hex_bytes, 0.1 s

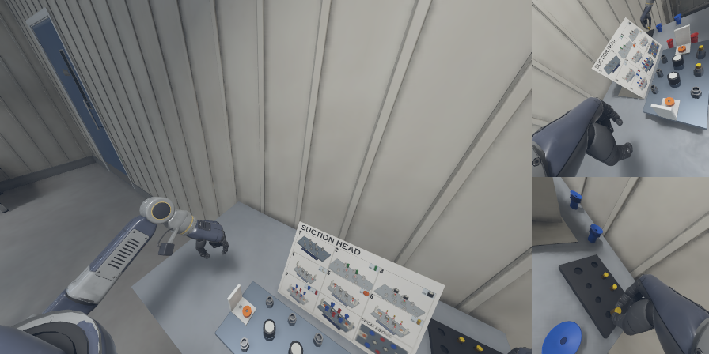R 661 704 113, 0 100 0, 15 0 99, 0, tips 14 35 124, 16 57 126, 6 44 70, -10 40 62, -21 40 56. L -166 523 356, 0 100 0, -96 0 -27, 22, tips 15 -21 124, 15 -73 125, 6 -43 74, -10 -40 66, -21 -39 60. Base. Camera 765, 0 54 84, 100 0 0

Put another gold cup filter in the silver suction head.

8508057108007FC71BFFE8008008008008008008008017F08007FF7F0800800800800800800800800800C62800800800800800800800800800800800800800800800800800800
